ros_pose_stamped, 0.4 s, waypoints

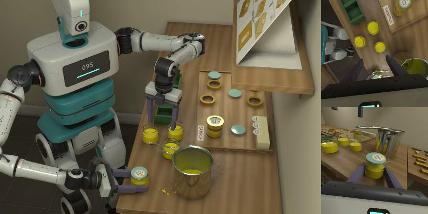R 511 -18 21, 32 88 -34, 94 -34 0, 67. L 437 142 180, -5 -3 -100, 87 48 -6, 86. Base. Camera 1497 -656 1290, -63 47 -61, 61 80 -1
right_pose: {position: {x: 0.5107, y: -0.0178, z: 0.0214}, orientation: {x: -0.672, y: -0.469, z: -0.470, w: 0.329}}
right_gripper: {position: 0.0666}
left_pose: {position: {x: 0.4366, y: 0.1419, z: 0.1800}, orientation: {x: -0.507, y: -0.861, z: 0.025, w: 0.014}}
left_gripper: {position: 0.0863}
base: {forward: 0.0000, left: 0.0000, turn_left: 0.000}

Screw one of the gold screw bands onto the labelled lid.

right_pose: {position: {x: 0.5110, y: -0.0176, z: 0.0213}, orientation: {x: -0.672, y: -0.469, z: -0.470, w: 0.329}}
right_gripper: {position: 0.0537}
left_pose: {position: {x: 0.3792, y: 0.2896, z: 0.1407}, orientation: {x: -0.401, y: -0.916, z: 0.016, w: 0.011}}
base: {forward: -0.0002, left: 0.0000, turn_left: 0.000}
